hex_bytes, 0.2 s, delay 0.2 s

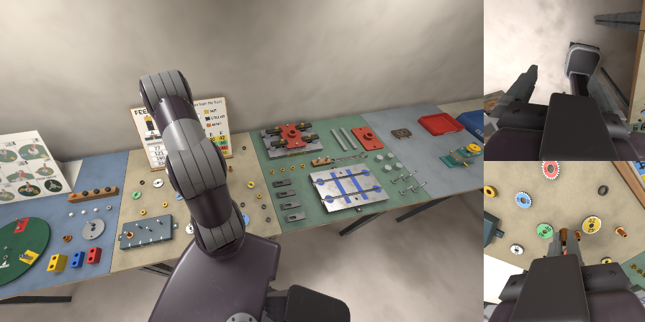R -194 716 425, 1 100 1, 48 -1 88, 12. L -481 590 -217, 0 100 0, 30 0 95, 94. Base. Head -72 54. Camera 827, 0 81 58, 100 0 0

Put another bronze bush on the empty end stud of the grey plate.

8795A37E4800800800FFF800800800800800800000800800800800800
